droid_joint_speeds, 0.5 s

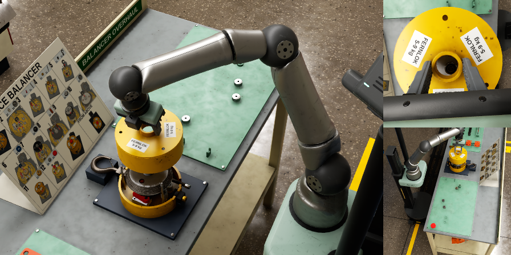R joints -156 -29 -110 86 -39 97 136, 492 137 1184, 0 -31 -95, -100 0 0, 46. Torso joints 524. Camera -28 951 2236, 29 -60 -74, -91 -42 -1

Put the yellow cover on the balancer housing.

[-0.14, -0.07, -0.04, 0.03, -0.03, -0.04, 0.16, 0.68, 0.000]
